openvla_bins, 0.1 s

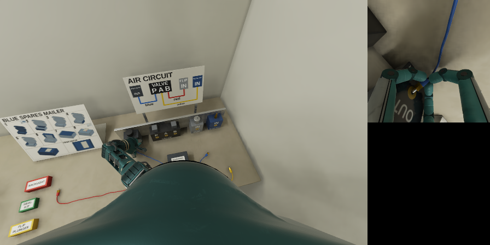R -311 166 905, -5 34 94, -74 62 -26, 8, tips 0 -14 136, 8 5 133, -12 7 136. Base. Camera 1672, 0 -53 -85

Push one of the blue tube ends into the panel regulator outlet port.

128 126 127 132 127 128 0 128 128 128 128 128 128 129 128 127 128 128 128
